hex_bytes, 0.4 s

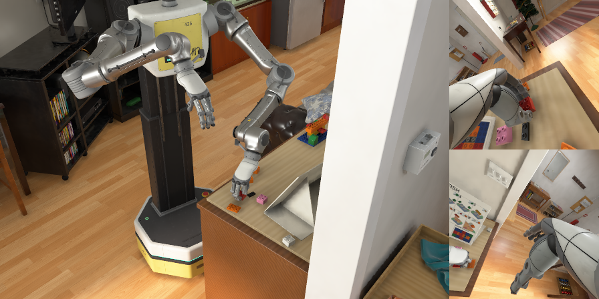R -89 731 1258, 0 100 0, 53 0 -85, 104, tips 9 -10 133, 25 112 135, 7 113 135, -11 113 131. L 44 1147 1355, 0 100 0, 49 0 87, 26, tips 15 -29 134, 26 -70 135, 7 -72 135, -11 -43 69. Base. Camera 1187, -1 57 82, 100 2 0

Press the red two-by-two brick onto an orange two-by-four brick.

7FC80280280080080000080080080080080080080080080080080080079A9FD5D48027F66E8E608107C57E47F88397F17F98347ED8007FF7DC800800800
